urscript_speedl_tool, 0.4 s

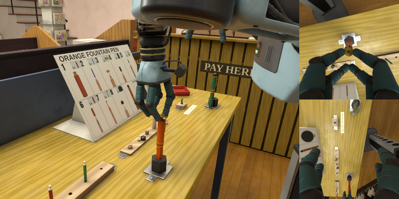R 213 67 902, 0 100 0, 91 0 -42, 112, tips 19 -66 131, 19 66 131, -19 66 131, -19 -66 131. L 24 230 545, 9 99 -5, -66 2 -75, 13, tips 18 14 131, 19 -16 132, -19 -6 130, -19 6 130. Base. Camera 397, 1 34 94, 100 -4 0

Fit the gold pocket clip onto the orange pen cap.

speedl(in_tool([0.000, 0.000, 0.000, 0.00, 0.00, 0.00]), a=5) # right
rq_move(0) # right
set_thumb([0.000, 0.000, 0.000]) # right
set_index([0.000, 0.000, 0.000]) # right
set_middle([0.000, 0.000, 0.000]) # right
set_ring([0.000, 0.000, 0.000]) # right
speedl(in_tool([-0.003, 0.000, 0.017, 0.00, 0.00, 0.00]), a=5) # left
rq_move(255) # left
set_thumb([0.000, 0.000, 0.000]) # left
set_index([0.000, 0.000, 0.000]) # left
set_middle([0.000, 0.000, 0.000]) # left
set_ring([0.000, 0.000, 0.000]) # left
set_base([0.000, 0.000, 0.000])
